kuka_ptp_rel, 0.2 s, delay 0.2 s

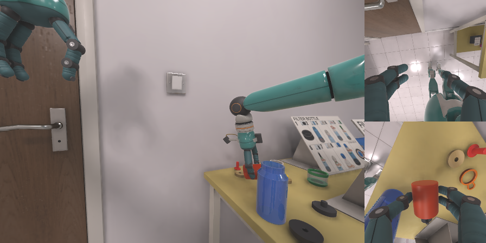R joints 90 55 -79 68 83 -87 76, 588 -323 77, -3 -22 -98, 74 -66 12, 46, tips 0 -31 145, 12 32 147, -12 31 147. L joints 108 67 -55 98 -72 113 -30, 456 212 359, 0 1 -100, 0 -100 -1, 69, tips 0 44 146, 12 -42 147, -12 -42 147. Torso joints 452. Base. Camera 196 -12 282, 99 -13 -7, -13 -99 0

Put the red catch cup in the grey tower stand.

R: PTP_REL {A1 1.66, A2 -2.77, A3 -2.67, A4 0.25, A5 -3.92, A6 -2.24, A7 -2.38}
R: GRIP(31.1)
L: GRIP(69.5)
